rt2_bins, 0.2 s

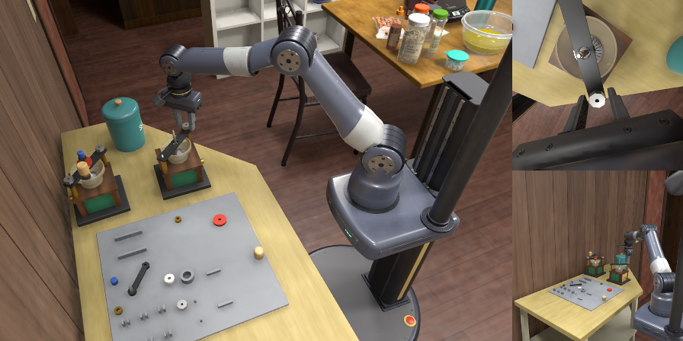R 535 -356 175, 1 0 -100, 77 -64 0, 34. Base. Camera 645 656 977, -22 -67 -71, -95 33 -1

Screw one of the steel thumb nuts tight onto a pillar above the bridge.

0 128 128 129 126 129 213 175 128 128 128
